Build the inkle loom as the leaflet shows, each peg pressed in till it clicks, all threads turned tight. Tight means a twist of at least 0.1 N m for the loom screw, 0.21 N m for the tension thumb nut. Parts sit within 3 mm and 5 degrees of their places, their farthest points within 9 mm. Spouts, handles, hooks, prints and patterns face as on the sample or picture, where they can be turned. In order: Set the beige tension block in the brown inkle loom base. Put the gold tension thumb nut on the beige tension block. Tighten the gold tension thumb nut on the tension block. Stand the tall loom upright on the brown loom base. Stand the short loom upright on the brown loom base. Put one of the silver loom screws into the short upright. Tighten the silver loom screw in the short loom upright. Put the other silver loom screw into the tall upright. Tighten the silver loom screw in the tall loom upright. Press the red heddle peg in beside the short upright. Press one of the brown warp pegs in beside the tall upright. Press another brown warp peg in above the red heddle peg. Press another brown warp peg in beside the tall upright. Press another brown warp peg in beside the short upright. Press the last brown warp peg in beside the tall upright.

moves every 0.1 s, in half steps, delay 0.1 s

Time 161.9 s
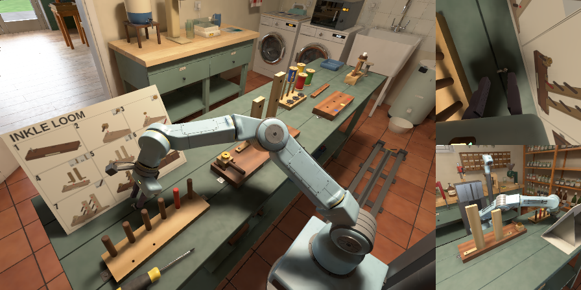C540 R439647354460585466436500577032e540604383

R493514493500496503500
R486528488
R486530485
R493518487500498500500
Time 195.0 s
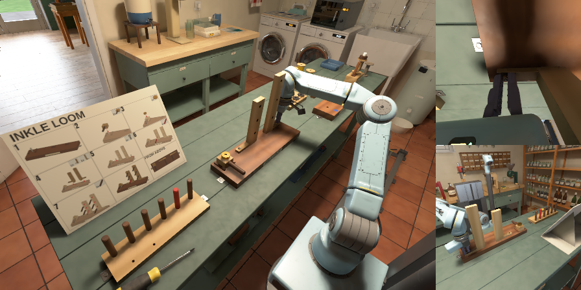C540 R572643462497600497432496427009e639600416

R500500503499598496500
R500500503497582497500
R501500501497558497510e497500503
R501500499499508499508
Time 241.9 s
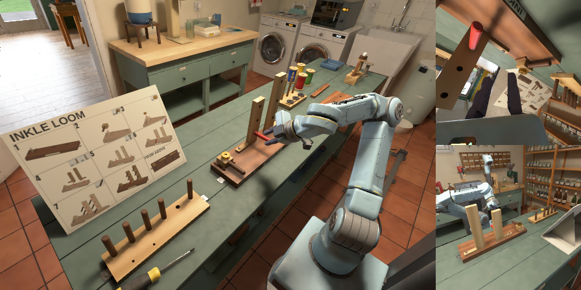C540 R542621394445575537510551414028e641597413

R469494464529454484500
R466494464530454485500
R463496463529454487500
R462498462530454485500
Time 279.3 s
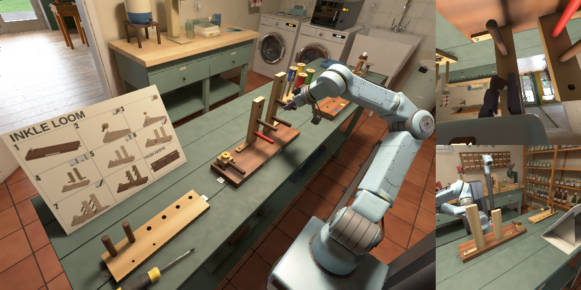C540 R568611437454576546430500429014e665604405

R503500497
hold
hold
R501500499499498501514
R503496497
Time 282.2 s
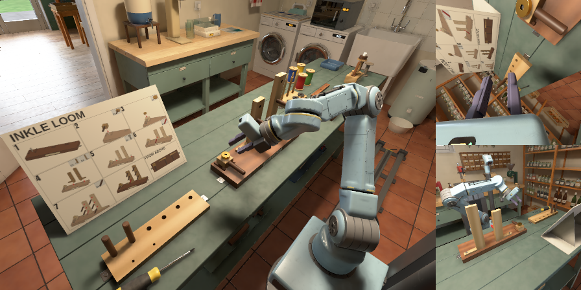C540 R512611368429570512570571500028e611587408

R423518435535454503500e419488478
R424520437535454505500e420488473
R426520438535456505500e423492471
R427520440535456505500e423496471
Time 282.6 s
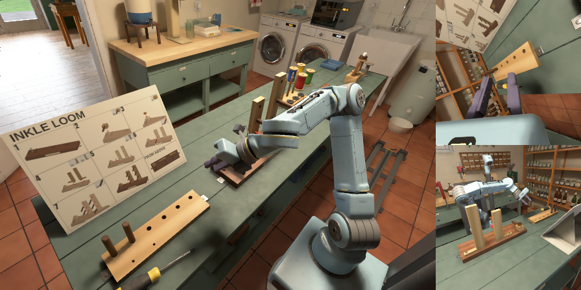C540 R495615353425566505561566543028e593584403

R428520444537456507500e427500469
R431520447538458508500e430502469
R432520448539458510500e432506471
R434520453539458510500e436508472
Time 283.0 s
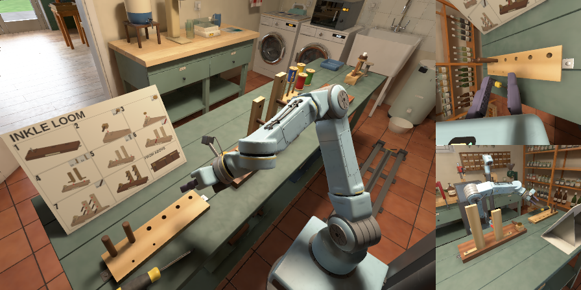C540 R480620340422562498539551577028e578584396

R439518458539460510500e441512475
R440520460541460511500
R442520464541460514500
R444520467541462514500
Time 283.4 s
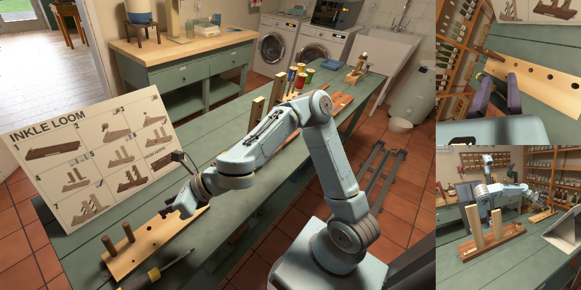C540 R467624331418557492509526596028e566587390

R446522471535468511500
R451522477525478509500e454524486
R461520487514488506500
R475514494
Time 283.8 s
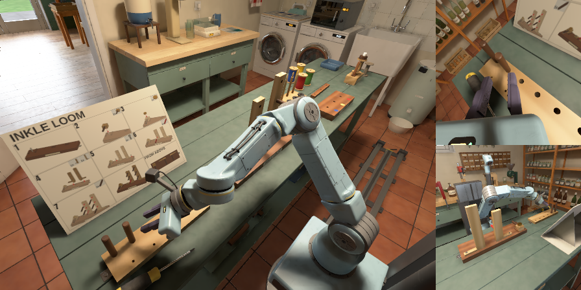C540 R455629325416553488487502599028e556591386

R484508498
R490506498
R494502500
R497502500
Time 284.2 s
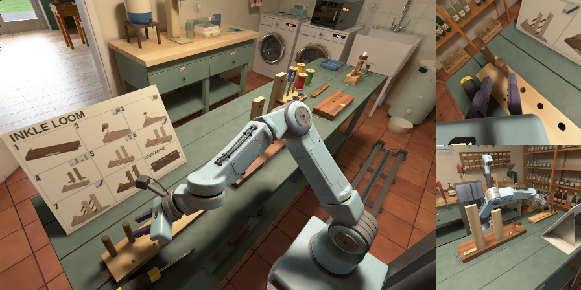C540 R452631324416553488486501599028e554592385

hold
R500500500
hold
hold
R489508500500498500500
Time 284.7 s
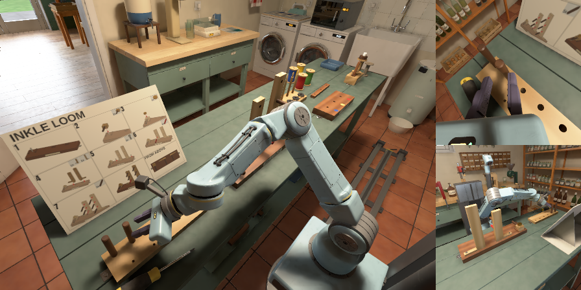C540 R452631325416553488486501599028e554592385

R476518498501498499500
R472522496
R475518494
R478514494
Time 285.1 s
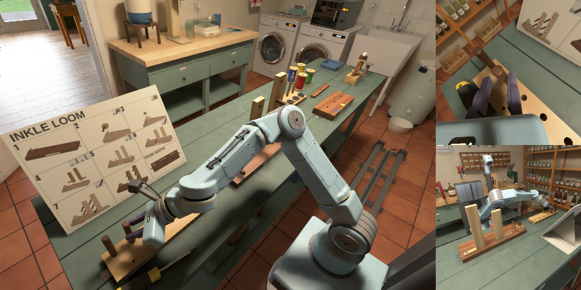C540 R446635324416553488486501599028e549596384

R482510492
R492506494
hold
hold
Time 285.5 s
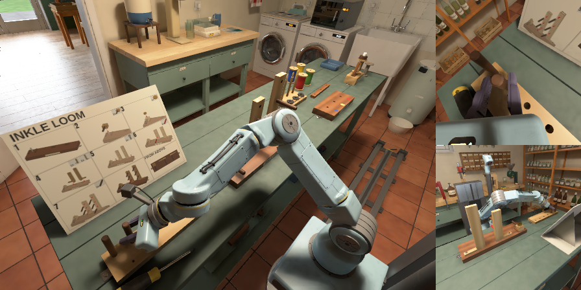C540 R444636323416553487486501599028e547597383

R500498500500500500471
hold
R500500500
hold
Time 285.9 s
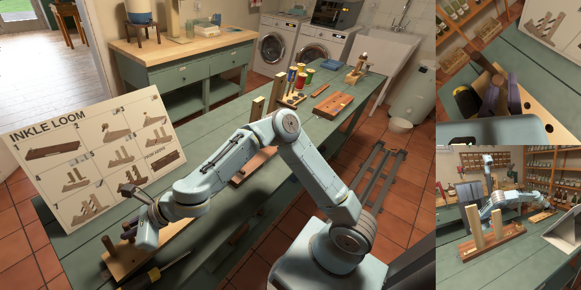C540 R444636323416553487486501599015e547597383

hold
hold
hold
hold
R501482501e503498503
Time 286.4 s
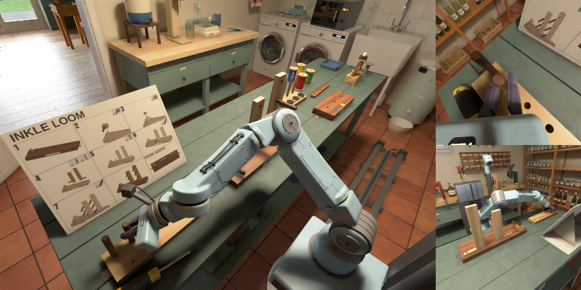C540 R444636323416553487486501599014e547597383

R503462503497502500500
R510448507487510495500
R521450513475520491500
R531458518466530488500
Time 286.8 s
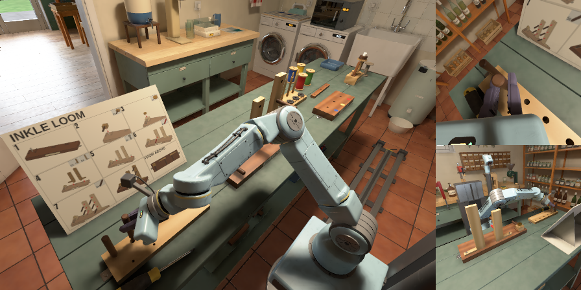C540 R446627324417555488493511599014e550594383

R535470522462536486500
R539478524461538487500e529486514
R543480528461538487500
R547482530461538487500
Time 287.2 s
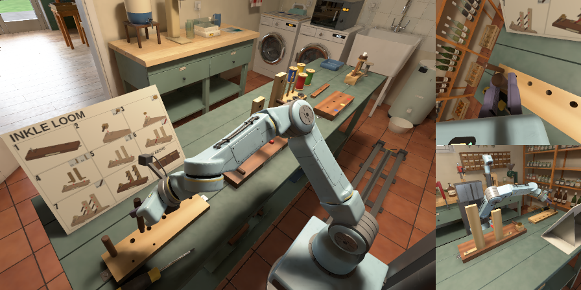C540 R455621330420560494522539589014e557590386

R551482531462538489500
R557484537462540489500
R561486539462542489500e552482523
R564486539465542489500e554484523
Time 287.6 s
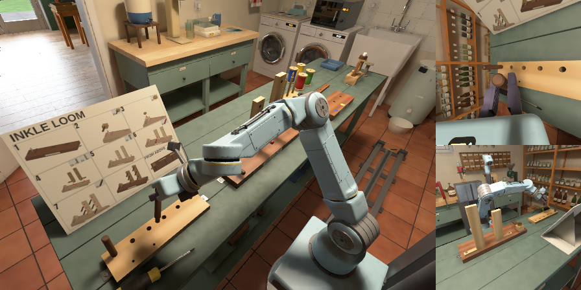C540 R467617337424565498549559564014e568585390

R567486542465542492500e560484523
R569486545465544492500e566484523
R571488546466544493500e567486522
R575488548466546493500e572490521
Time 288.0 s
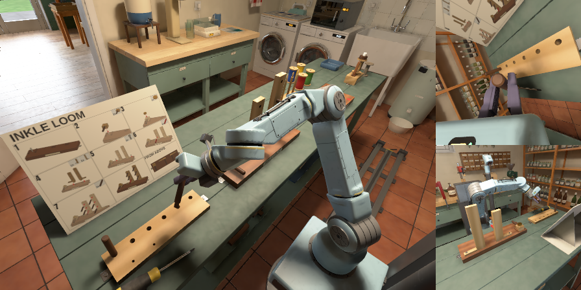C540 R482614347429570504568568527014e582582395

R576488549466546493500e573494522
R573490549468544495500e573496522
R576490552469546496500e573500522
R576490552469546496500
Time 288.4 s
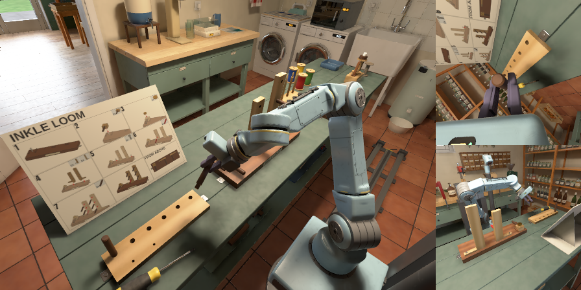C540 R499612357433574510573567485014e598581400

R578490553470548498500
R578492553470550498500
R573492552472548499500
R573492555472550499500e572514515
